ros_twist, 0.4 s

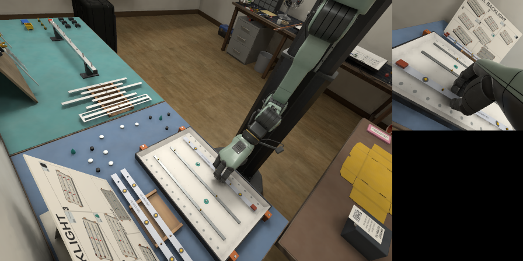R 489 36 833, 5 -1 -100, 99 -15 5, 14, tips 19 39 149, 31 73 150, 8 73 150, -13 48 79. Base. Camera 975 104 1469, -63 -32 -70, -63 74 23

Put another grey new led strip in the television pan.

twist: {linear: {x: 0.002, y: -0.001, z: 0.012}, angular: {x: 0.00, y: 0.00, z: 0.00}}
gripper: {position: 0.014}
thumb: {thumb_x: 0.000, thumb_y: 0.000, thumb_z: 0.000}
index: {index_x: 0.000, index_y: 0.000, index_z: 0.000}
middle: {middle_x: 0.000, middle_y: 0.000, middle_z: 0.000}
ring: {ring_x: 0.000, ring_y: 0.000, ring_z: 0.000}
cmd_vel: {linear: {x: 0.000, y: 0.000}, angular: {z: 0.000}}
